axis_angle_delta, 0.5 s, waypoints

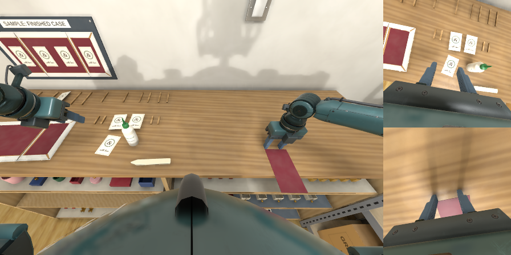R 437 -328 12, 2 0 -100, -2 -100 0, 48. L 422 375 175, 51 1 -86, 1 -100 -1, 50. Base. Head 0 48. Camera 107 1 486, 67 0 -74, 0 -100 0

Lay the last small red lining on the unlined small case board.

right position: -4.0 0.1 3.0; rotation: 0.77 0.64 -0.03 0.7; gripper: 8.8
left position: 0.1 0.0 0.0; rotation: 0.63 0.77 0.02 0.1
base: 0.0 0.0 0.0
head: -0.1 0.0
